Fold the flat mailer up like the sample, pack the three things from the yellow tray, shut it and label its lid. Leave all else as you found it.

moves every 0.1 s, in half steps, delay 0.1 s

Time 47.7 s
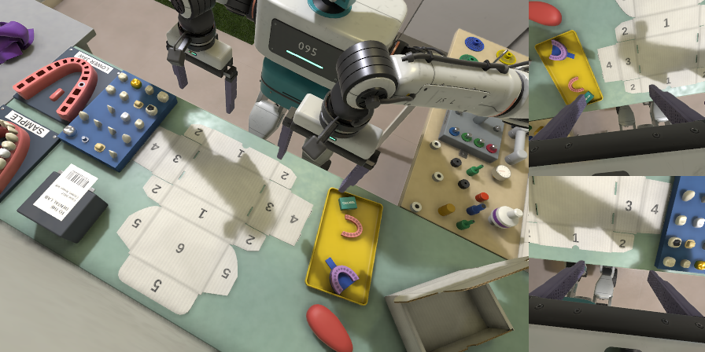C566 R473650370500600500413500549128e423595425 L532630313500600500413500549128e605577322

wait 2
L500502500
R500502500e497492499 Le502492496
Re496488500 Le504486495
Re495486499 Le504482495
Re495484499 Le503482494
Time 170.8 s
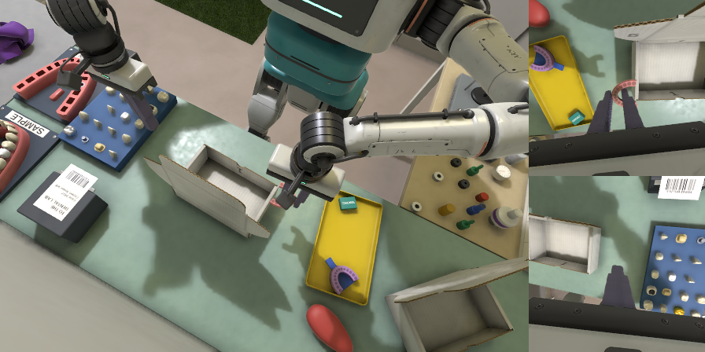C566 R445644343517598489415520549000e417580423 L519653306501600501409500542019e589570307

L398496524498508501500
L400500523501508502500
L400504523501508502500
L406512522498508501500e411516533
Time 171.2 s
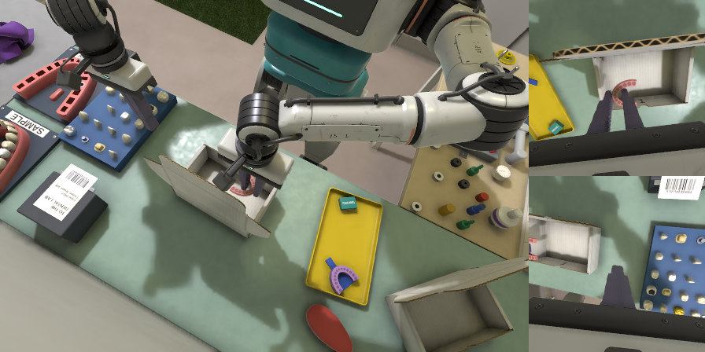C566 R445644343517598489415520549000e417580423 L497652311501600501412500548019e568573311

L433544516e436526525
L464578509499502503500e462542510
L487592501e484548500
L496588498e490544499
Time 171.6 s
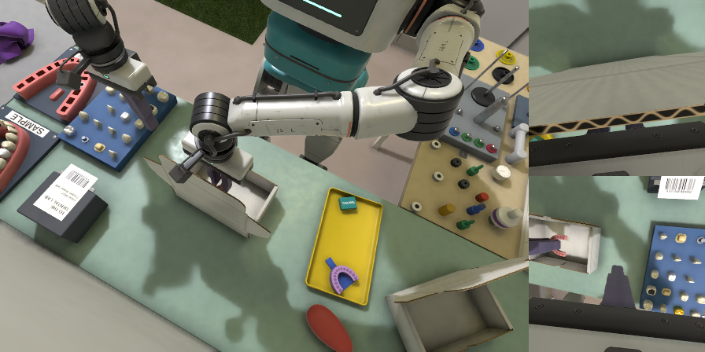C566 R445644343518598489415520549000e417580423 L484664315501600501414500551019e557581315

L500570500
L500548500498500501508
L502524499
hold
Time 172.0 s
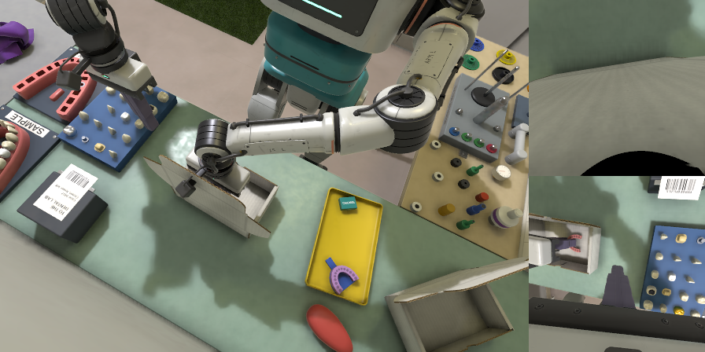C566 R445644343518598489415520549000e417580423 L484677315500600500414500551020e556587315

hold
hold
hold
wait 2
L500464500502496499500
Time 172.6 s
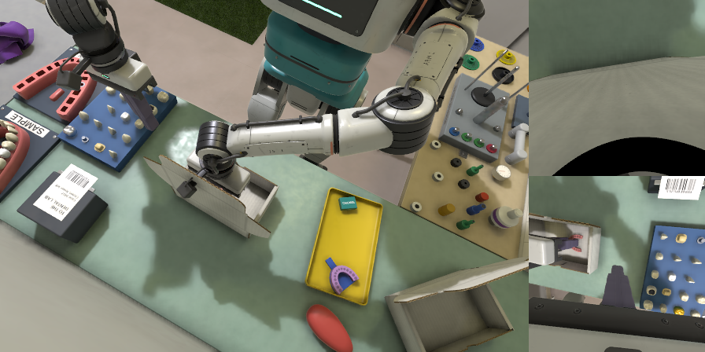C566 R445644343518598489415521549000e417580423 L484677315500600500414500551027e556587315

L499424498503492498500
L499402498504490500500
L506398499504488500500e514446501
L525402495503488498500e530442496
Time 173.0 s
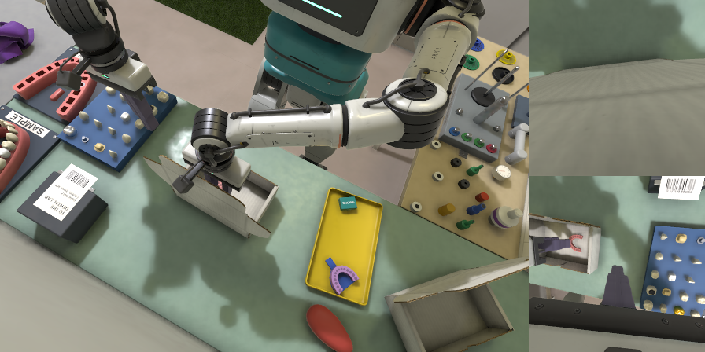C566 R445644343518598489415521549000e417581423 L484661314500600502411499545027e558578315

L545410490503488498500e547448489
L561418485506486499500e563454484
L571424482506488499500
L575426482503488498500
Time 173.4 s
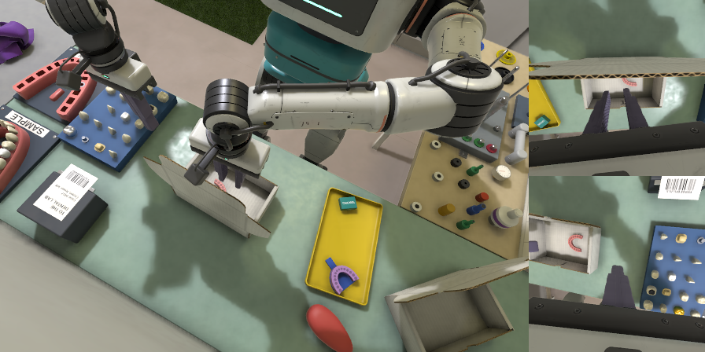C566 R445644343518598489415521549000e417580423 L495642312500600505407498536027e571567312

L575428482503488498500
L575428482505488497500
L575430482505488497500
L581438483505486497500e571474503
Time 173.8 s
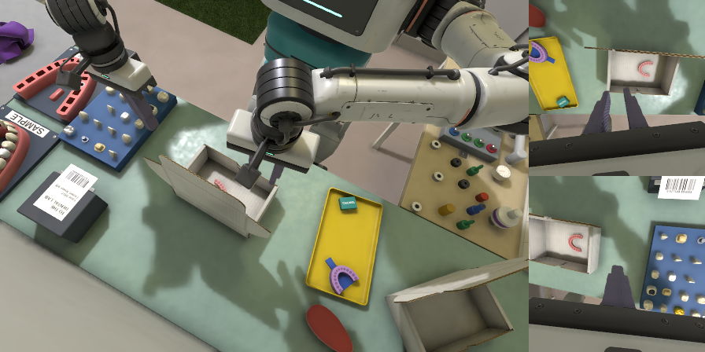C566 R445644343518598489415521549000e417580423 L511626307500600508404498528027e587561310

L587450487506484499500e579480505
L594482491506484499500
L596518495507484496523
L584550502507484496500
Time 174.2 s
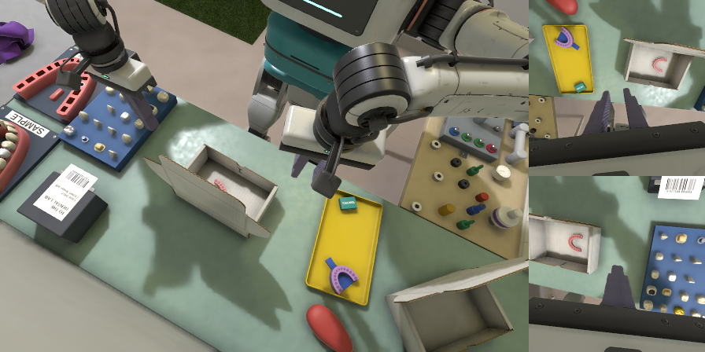C566 R445644343518598489415521549000e417580423 L531619305500599512401498516027e607561311

L571572507506484499500
L563582509503486498500e567538503
L560586511503488498500e560536507
L558588513506488499500e556538509
